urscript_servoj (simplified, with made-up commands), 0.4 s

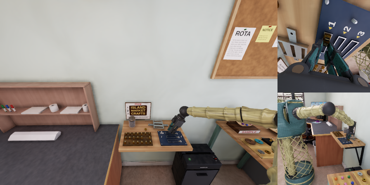R joints 123 71 34 101 -62 -53 -63, 677 -485 52, 9 36 -93, -97 26 1, 17. Torso joints 716. Base. Camera 140 -26 728, 88 -24 -41, -26 -96 0
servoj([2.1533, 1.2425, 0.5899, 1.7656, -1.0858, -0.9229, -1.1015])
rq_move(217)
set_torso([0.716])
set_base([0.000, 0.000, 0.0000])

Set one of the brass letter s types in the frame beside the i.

servoj([2.1469, 1.2409, 0.5878, 1.7652, -1.0863, -0.9142, -1.1033])
rq_move(235)
set_base([0.000, 0.000, 0.0005])
